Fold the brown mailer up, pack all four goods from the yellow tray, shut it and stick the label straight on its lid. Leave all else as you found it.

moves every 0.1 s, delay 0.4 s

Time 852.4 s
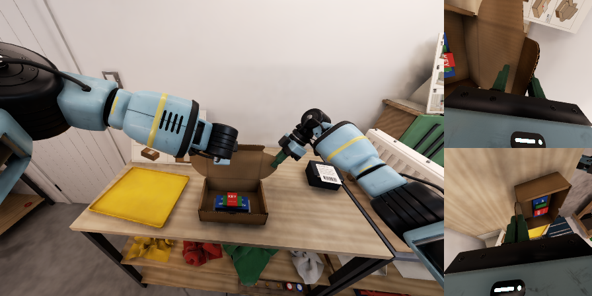C535 R552601361449586494493489401002e594567289 L503581364504568573504427568036e433514301 E505535

L464506504482503491500e460514493
L477509504475505486500
L482506506473506483500
L484508505472506483503
L484506505473506483500
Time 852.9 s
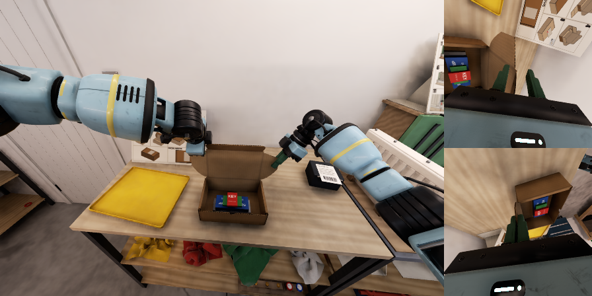C535 R552601360449586497492492401002e597569288 L481581365506580560504440580036e413514296 E505535

L488507504475506483500
L494513502479505486500
L502520500485504491500
L510526499493502496500
L516528498
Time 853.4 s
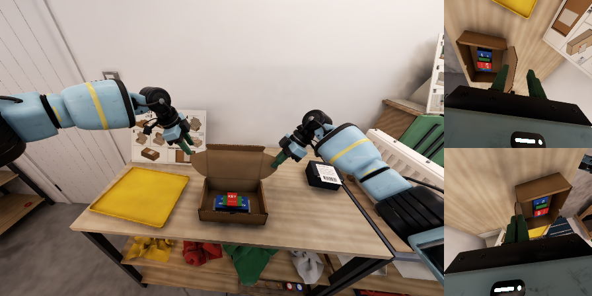C535 R552601361449586497493492401002e597569288 L470585368536592513502485599039e404530299 E505535

L516527497
L512522497500500500481
L506511499
L501502500
hold
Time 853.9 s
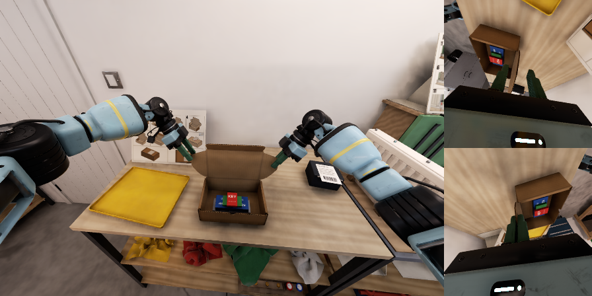C535 R552601360449586496493492401002e596569288 L472596368550586490507508599039e411543304 E505535

L500500500501499500480
hold
L499500500500500500500
hold
hold
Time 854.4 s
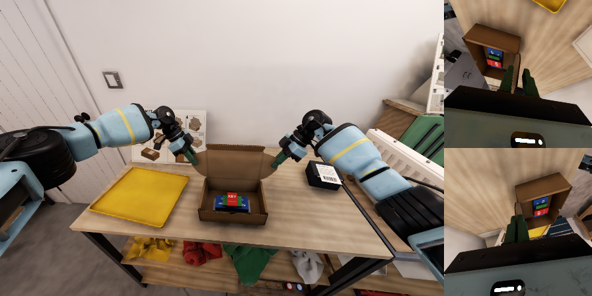C535 R552601361449586496493492401002e597569288 L476602367550586490507508599020e412546305 E505535

hold
R500500497500507499500 L499500497500492501500
R499500494499516498500 L500500494500484502500
R498499491499522498500 L500500492500478502500e478485491
R497499490499525498500 L501500490499474502500e479479489
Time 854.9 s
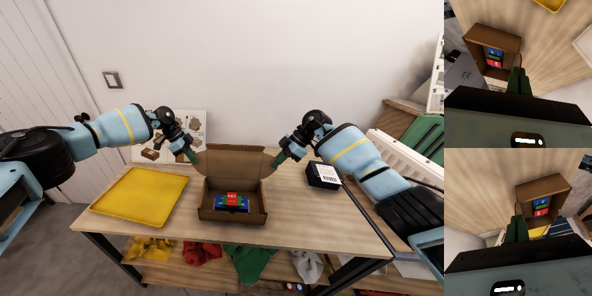C535 R552601361449586496493492401002e596569288 L476602367550586490506507600002e412546305 E505535

R495499490499527498500 L503500489499472503500
R494499490499529498500 L504500489499471503500
R493499491499529497500 L505500489499471503500
R492499491498529498500 L506500490499471503500
R492499492498529498500 L508500491498471503500
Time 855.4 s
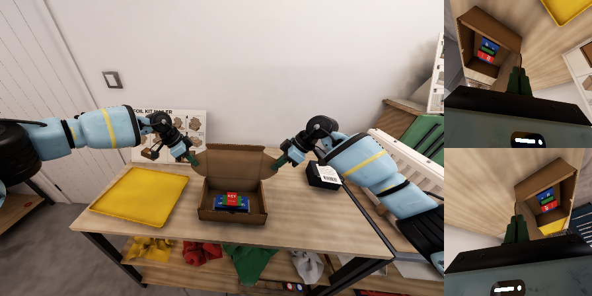C535 R551601357454588514458492410002e606574282 L476601363548587509470507595002e403539300 E505535

R491500494499529498500 L509501492498471503500
R490500496499529498500 L509501493499471503500
R490500496499528498500 L509501494499471503500e524489505
R490500497498528498500 L510501495498472502500e519505509
R490501499499528498500 L510502497499473502500e519510510
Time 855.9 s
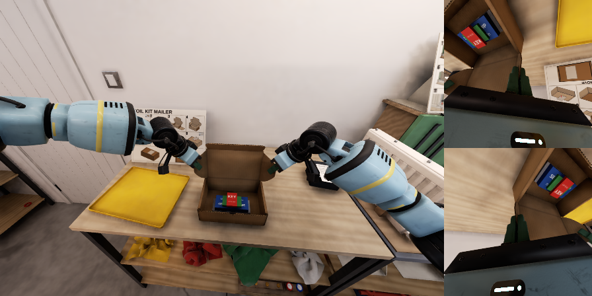C535 R547600352472589535416495446002e611577277 L479601358533589532424505565002e404523297 E505535

R490501499501526499500 L510502497500474501500e523506509
R491502498503523499500 L509503496503476501500e524500506
R493504495506517500500e494497503 L507505494506482500500e517503505
R495506492511511500500e506495499 L504507492510488499500e506509505
R497508489514506500500e514498493 L501509489514494498500e502509504
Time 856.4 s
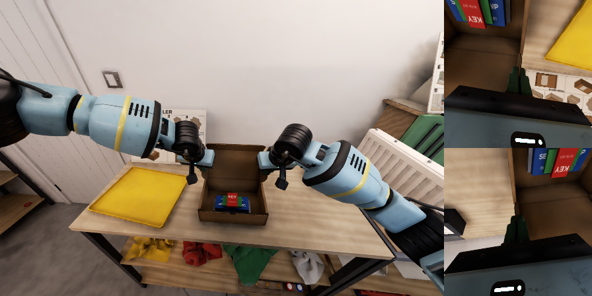C535 R542599350498590544400500497002e602577282 L485600355508589544401501517002e417517299 E505535

R498510486517502500500e515507489 L499511486517498499500
R499511485518499500500e515513486 L498513486518500499500
R500512485518498499500e515510487 L498514487518501499500
R500509489513498499500e512499492 L498512490513501500500
R498507493508498500500e509488499 L499510494508501500500
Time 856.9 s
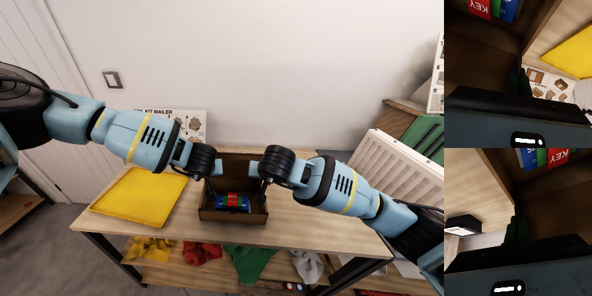C535 R539602347512578561402499521002e601577283 L487603351497578563400502493002e424519302 E505535

R497506495506498500500e506468509 L499509496506501500500
R496506494505498500500e502451515 L498509496506501500500
R497507493504498500500e495440518 L499508497506502501500
R495508493504497501500e483435520 L498509497506502501500
R497509493504497500500e471433520 L499509497507502501500
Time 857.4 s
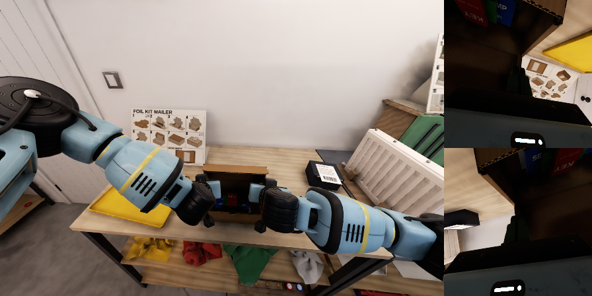C535 R539607341512557581402496517002e608578279 L486607346500556583400505496002e428525304 E505535

R497511493504496499500e457436518 L499509498506502501500
R500510495503496499500e448441513 L499509499506502501500
R502507497501498499500e459460507 L499507500503501501500
Re482483502 L500505501500500501500
hold
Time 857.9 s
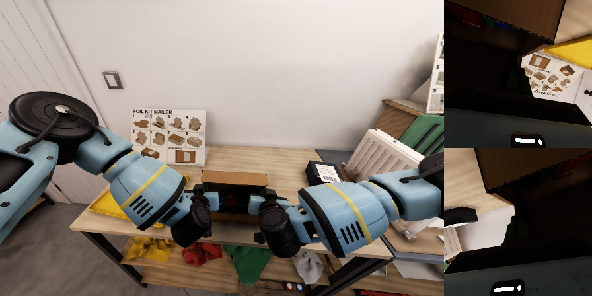C535 R538609339511543590401496514002e600548289 L486610343503543590400505501002e431531306 E505535

hold
R501503499497500502518
R502503499497500502538
R502501500
R501499498
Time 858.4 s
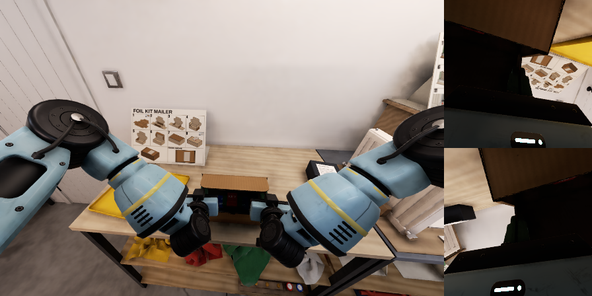C535 R539610338510537592401498511002e583531293 L486611343504537593400504502002e433534307 E505535

R499494486500500500500
R497488474499500500500e510501497
R497486468494499500500e514496494
R497488468488499500497e512485492
R497490469481498499507e513475487
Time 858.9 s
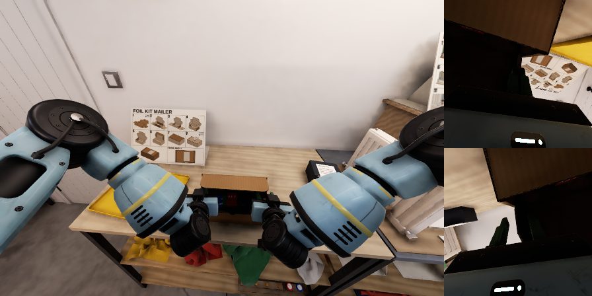C535 R540610336509539591401497511040e585530292 L486611343504537593400505502002e433534307 E505535

R498487470476498500472e519467481
R500475472476499501500e524459472 Le498502501
R501463475479499501470e525457466
R491452489481499502500e515457466
R481456502481500502493e502468477
